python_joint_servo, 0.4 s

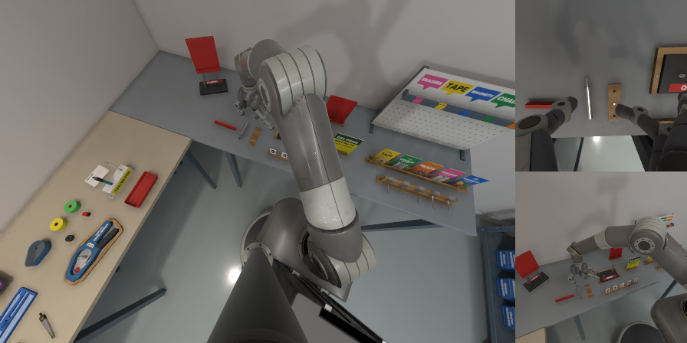R joints -56 49 -9 78 -9 62 114, 477 503 101, 0 -1 -100, 8 -100 1, 63, tips 0 -54 176, 30 125 157, 0 33 161, -30 125 157. Torso joints 823. Base. Camera -12 186 816, 31 18 -93, 50 -87 0
arm.servo_j([-0.983, 0.858, -0.162, 1.369, -0.149, 1.089, 1.990])
arm.gripper.move(0.063)
arm.move_thumb(0.000, -0.054, 0.176)
arm.move_index(0.030, 0.125, 0.157)
arm.move_middle(0.000, 0.033, 0.161)
arm.move_ring(-0.030, 0.125, 0.157)
torso.move(0.823)
base.move(0.000, 0.000, 0.000)

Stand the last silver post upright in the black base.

arm.servo_j([-0.999, 0.990, -0.134, 1.282, -0.125, 1.017, 1.973])
arm.gripper.move(0.037)
arm.move_thumb(0.000, -0.034, 0.158)
arm.move_middle(0.000, 0.025, 0.160)
torso.move(0.824)
